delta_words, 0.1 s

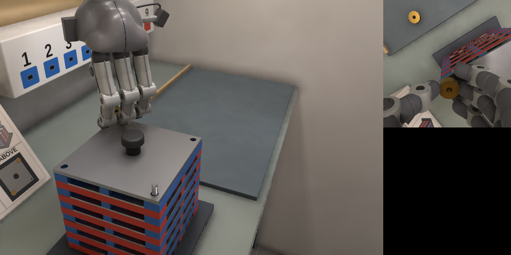R -116 260 497, 0 100 0, 57 0 -82, 23, tips 0 -22 175, 30 18 177, 0 25 178, -30 20 177. Base. Camera 462, 2 51 86, 100 -4 0

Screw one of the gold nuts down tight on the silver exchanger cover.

R right 1 cw 18 close 16t500512496i500496499m500492498r500495499 B500500500
